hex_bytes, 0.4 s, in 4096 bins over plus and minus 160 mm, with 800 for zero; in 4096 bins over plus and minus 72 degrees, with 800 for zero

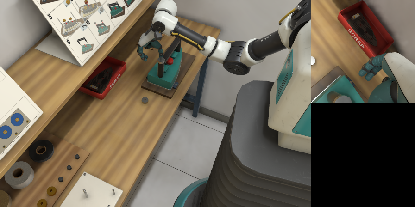R -2 877 923, 29 96 -5, -94 29 18, 51, tips 14 16 124, 24 82 125, 6 82 125, -10 40 66, -21 39 59. Base. Camera 1035, 1 79 61, 100 -1 0

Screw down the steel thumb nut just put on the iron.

91470D80174780080169D81B7DD800800800800800800800800800800800800800800800800
